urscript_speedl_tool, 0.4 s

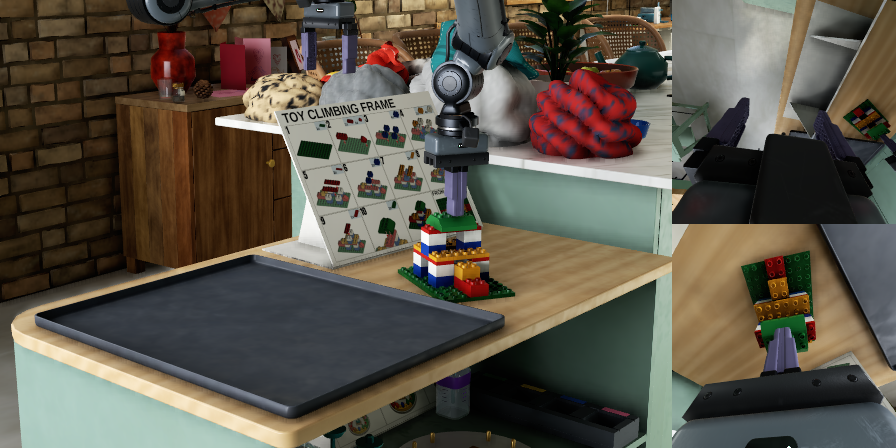R 195 409 1802, 0 100 0, -95 0 -32, 0. L -14 215 2214, 0 100 0, 74 0 -68, 94. Base. Camera 540, 0 24 97, 100 0 0

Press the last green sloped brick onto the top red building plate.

speedl(in_tool([0.000, -0.002, -0.015, 0.00, 0.00, 0.00]), a=5) # right
rq_move(254) # right
speedl(in_tool([0.000, 0.000, 0.000, 0.00, 0.00, 0.00]), a=5) # left
rq_move(0) # left
set_base([0.000, 0.000, 0.000])
